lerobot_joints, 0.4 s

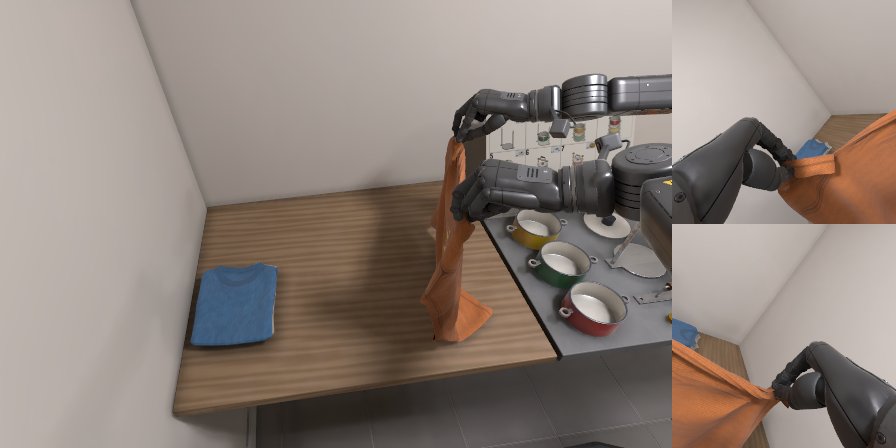R joints 103 37 -100 73 50 -31 54, 736 -190 322, 53 11 -84, 83 16 54, 0, tips 13 40 125, 23 45 124, 6 52 126, -10 43 56, -22 42 51. L joints 119 19 -109 93 47 -77 95, 626 73 360, 48 12 -87, -84 -19 -50, 0, tips 14 -36 125, 25 -47 125, 7 -50 127, -10 -43 56, -22 -41 51. Torso joints 305. Base. Camera 511 531 764, 45 -56 -69, -81 -59 -4
{"right_j1.pos": 102.7, "right_j2.pos": 36.6, "right_j3.pos": -100.2, "right_j4.pos": 73.0, "right_j5.pos": 50.2, "right_j6.pos": -30.5, "right_j7.pos": 54.0, "right_grip.pos": 0, "right_thumb_x.pos": 13.2, "right_thumb_y.pos": 39.8, "right_thumb_z.pos": 125.1, "right_index_x.pos": 23.4, "right_index_y.pos": 45.4, "right_index_z.pos": 124.1, "right_middle_x.pos": 6.3, "right_middle_y.pos": 52.0, "right_middle_z.pos": 125.7, "right_ring_x.pos": -9.8, "right_ring_y.pos": 42.8, "right_ring_z.pos": 55.6, "right_little_x.pos": -21.7, "right_little_y.pos": 41.9, "right_little_z.pos": 51.0, "left_j1.pos": 118.6, "left_j2.pos": 19.4, "left_j3.pos": -108.8, "left_j4.pos": 92.9, "left_j5.pos": 46.6, "left_j6.pos": -77.5, "left_j7.pos": 95.0, "left_grip.pos": 0, "left_thumb_x.pos": 13.6, "left_thumb_y.pos": -35.5, "left_thumb_z.pos": 124.9, "left_index_x.pos": 24.7, "left_index_y.pos": -47.1, "left_index_z.pos": 124.7, "left_middle_x.pos": 7.0, "left_middle_y.pos": -49.7, "left_middle_z.pos": 126.5, "left_ring_x.pos": -9.8, "left_ring_y.pos": -42.6, "left_ring_z.pos": 55.8, "left_little_x.pos": -22.0, "left_little_y.pos": -41.5, "left_little_z.pos": 50.7, "t1.pos": 304.9, "forward.pos": 0.0, "left.pos": 0.0, "turn_left.pos": 0.0}

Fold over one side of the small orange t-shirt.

{"right_j1.pos": 99.2, "right_j2.pos": 28.8, "right_j3.pos": -101.1, "right_j4.pos": 60.4, "right_j5.pos": 54.2, "right_j6.pos": -26.4, "right_j7.pos": 49.3, "right_grip.pos": 0, "right_thumb_x.pos": 21.6, "right_thumb_y.pos": 85.9, "right_thumb_z.pos": 97.4, "right_index_x.pos": 17.0, "right_index_y.pos": 27.8, "right_index_z.pos": 113.8, "right_middle_x.pos": 3.6, "right_middle_y.pos": 30.2, "right_middle_z.pos": 111.5, "right_ring_x.pos": -9.9, "right_ring_y.pos": 43.0, "right_ring_z.pos": 55.3, "right_little_x.pos": -21.2, "right_little_y.pos": 41.4, "right_little_z.pos": 51.5, "left_j1.pos": 114.9, "left_j2.pos": 19.1, "left_j3.pos": -111.3, "left_j4.pos": 86.5, "left_j5.pos": 45.0, "left_j6.pos": -71.1, "left_j7.pos": 94.0, "left_grip.pos": 0, "left_thumb_x.pos": 17.3, "left_thumb_y.pos": -58.8, "left_thumb_z.pos": 116.1, "left_index_x.pos": 20.7, "left_index_y.pos": -38.4, "left_index_z.pos": 121.3, "left_middle_x.pos": 4.8, "left_middle_y.pos": -37.3, "left_middle_z.pos": 119.4, "left_ring_x.pos": -9.9, "left_ring_y.pos": -42.8, "left_ring_z.pos": 55.6, "left_little_x.pos": -21.7, "left_little_y.pos": -41.5, "left_little_z.pos": 50.6, "t1.pos": 303.2, "forward.pos": 0.1, "left.pos": 0.2, "turn_left.pos": 0.0}
